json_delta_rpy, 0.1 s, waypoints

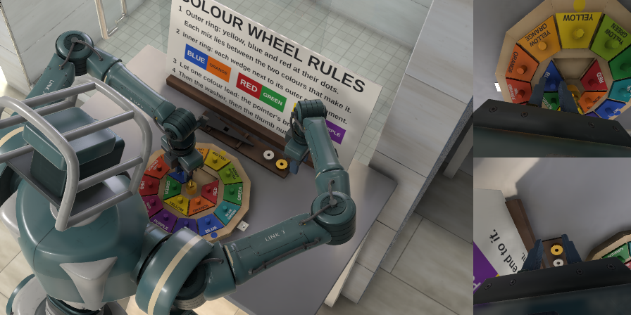R 544 -212 65, 0 0 -100, -100 1 0, 38. L 361 21 41, 1 0 -100, -25 -97 0, 27. Base. Camera -296 -528 1401, 47 28 -83, 56 -83 4

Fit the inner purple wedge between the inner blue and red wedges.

{"right": {"position": {"x": 0.2, "y": 0.0, "z": 0.5}}, "left": {"position": {"x": -50.4, "y": 111.3, "z": 28.6}, "rotation": {"roll": 1.7, "pitch": 6.1, "yaw": 10.7}}}
